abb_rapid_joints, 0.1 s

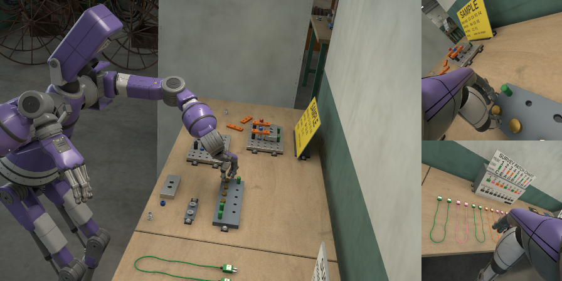R joints 144 93 -76 124 -98 102 -132, 375 -407 318, 0 0 -100, 92 -38 0, 96, tips 15 -12 123, 21 106 124, 4 106 125, -13 107 122. L joints 118 20 -113 65 68 -88 120, 637 200 44, 0 0 -100, -34 -94 0, 30, tips 15 -24 124, 24 -69 125, 6 -69 125, -10 -40 66. Torso joints 427. Base. Camera 939 -1139 954, -24 84 -48, 95 31 7
T_ROB_R: MoveAbsJ [143.7,92.7,-76.2,123.9,-97.7,101.7,-131.8], vmax, fine, tool0;
T_ROB_R: g_MoveTo 96.0;
T_ROB_R: Set_thumb [15.0,-12.1,123.1];
T_ROB_R: Set_index [21.1,105.7,124.2];
T_ROB_R: Set_middle [4.0,106.3,125.3];
T_ROB_R: Set_ring [-12.5,106.7,121.6];
T_ROB_L: MoveAbsJ [118.5,19.6,-113.3,65.0,68.3,-87.7,119.7], vmax, fine, tool0;
T_ROB_L: g_MoveTo 29.8;
T_ROB_L: Set_thumb [15.1,-24.4,124.2];
T_ROB_L: Set_index [23.9,-69.3,125.0];
T_ROB_L: Set_middle [6.0,-69.0,124.9];
T_ROB_L: Set_ring [-9.8,-40.5,66.1];
Set_torso [426.8];
Set_base [0.0,0.0,0.0];

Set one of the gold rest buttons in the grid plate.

T_ROB_R: Set_thumb [14.9,-12.0,123.1];
T_ROB_L: MoveAbsJ [117.4,19.4,-113.4,64.5,67.7,-87.0,120.1], vmax, fine, tool0;
T_ROB_L: g_MoveTo 30.0;
T_ROB_L: Set_thumb [15.0,-24.7,124.1];
T_ROB_L: Set_index [23.8,-69.4,125.0];
T_ROB_L: Set_middle [6.0,-69.1,124.9];
T_ROB_L: Set_ring [-9.8,-40.5,66.2];
